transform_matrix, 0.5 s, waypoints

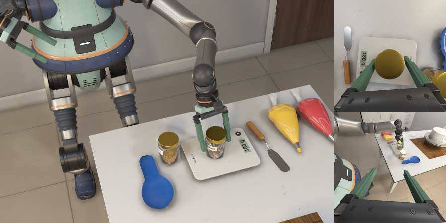R 306 -122 312, 34 76 -55, 92 -40 2, 80. L 625 318 70, 39 6 -92, 16 -99 1, 80. Camera 1558 -74 1182, -70 18 -69, 28 96 -4
right matrix: 0.204 0.918 0.340 0.306 0.515 -0.396 0.760 -0.122 0.833 0.020 -0.553 0.312; gripper: 0.080
left matrix: 0.907 0.161 0.389 0.625 0.151 -0.987 0.058 0.318 0.393 0.006 -0.919 0.070; gripper: 0.080

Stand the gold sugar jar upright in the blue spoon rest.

right matrix: 0.204 0.918 0.340 0.306 0.514 -0.396 0.760 -0.122 0.833 0.020 -0.553 0.312
left matrix: 0.917 0.100 0.387 0.587 0.096 -0.995 0.028 0.300 0.388 0.011 -0.922 0.147
